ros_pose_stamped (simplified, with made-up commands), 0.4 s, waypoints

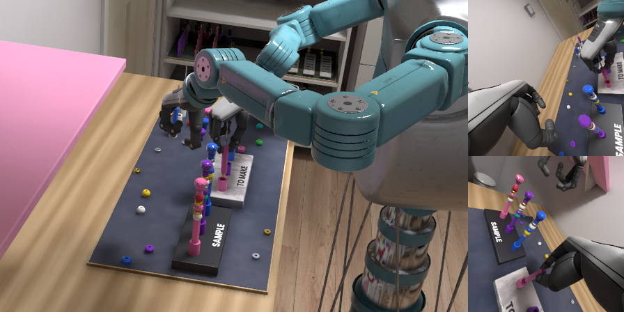R 422 34 137, 0 0 -100, 87 49 0, 1, tips 15 35 124, 16 57 125, 6 44 65. L 492 226 236, 0 0 -100, -76 64 0, 16, tips 17 -25 106, 17 -69 107, 6 -44 74. Base. Camera 305 1497 939, 6 -87 -49, -99 -12 10
right_pose: {position: {x: 0.4218, y: 0.0345, z: 0.1367}, orientation: {x: 0.503, y: 0.864, z: 0.000, w: 0.000}}
right_gripper: {position: 0.0010}
right_thumb: {thumb_x: 0.0154, thumb_y: 0.0349, thumb_z: 0.1239}
right_index: {index_x: 0.0160, index_y: 0.0574, index_z: 0.1252}
right_middle: {middle_x: 0.0063, middle_y: 0.0443, middle_z: 0.0647}
left_pose: {position: {x: 0.4923, y: 0.2260, z: 0.2364}, orientation: {x: 0.422, y: -0.907, z: 0.000, w: 0.002}}
left_gripper: {position: 0.0158}
left_thumb: {thumb_x: 0.0168, thumb_y: -0.0253, thumb_z: 0.1063}
left_index: {index_x: 0.0172, index_y: -0.0686, index_z: 0.1074}
left_middle: {middle_x: 0.0060, middle_y: -0.0435, middle_z: 0.0742}
base: {forward: 0.0000, left: 0.0000, turn_left: 0.000}

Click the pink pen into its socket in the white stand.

right_pose: {position: {x: 0.4210, y: 0.0336, z: 0.1294}, orientation: {x: 0.520, y: 0.854, z: 0.011, w: 0.011}}
right_gripper: {position: 0.0001}
right_thumb: {thumb_x: 0.0161, thumb_y: 0.0407, thumb_z: 0.1223}
right_index: {index_x: 0.0168, index_y: 0.0518, index_z: 0.1234}
right_middle: {middle_x: 0.0062, middle_y: 0.0443, middle_z: 0.0645}
left_pose: {position: {x: 0.4921, y: 0.2258, z: 0.2366}, orientation: {x: 0.422, y: -0.907, z: 0.000, w: 0.002}}
left_gripper: {position: 0.0161}
left_thumb: {thumb_x: 0.0170, thumb_y: -0.0249, thumb_z: 0.1070}
left_index: {index_x: 0.0170, index_y: -0.0680, index_z: 0.1079}
left_middle: {middle_x: 0.0060, middle_y: -0.0437, middle_z: 0.0739}
base: {forward: 0.0000, left: 0.0001, turn_left: 0.000}
